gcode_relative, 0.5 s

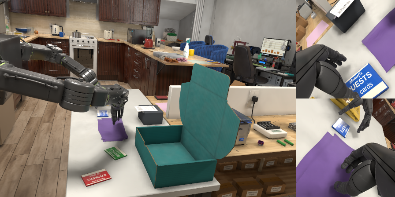R 539 53 830, 0 1 -100, 13 99 1, 26, tips 13 20 104, 18 59 105, 3 59 105, -11 59 102, -23 61 92. L 512 256 827, 1 0 -100, -100 8 -1, 80, tips 13 7 104, 18 -86 105, 3 -85 106, -10 -86 102, -23 -85 87. Base. Camera 378 -974 1302, 29 90 -31, 96 -28 9

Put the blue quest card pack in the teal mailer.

T1 G91 G1 X-1.3 Y7.1 Z-16.0 A0.8 B-0.3 C4.8 S26.5
T2 G91 G1 X-5.0 Y2.0 Z-13.5 A-0.1 B-0.1 C0.7 S79.1
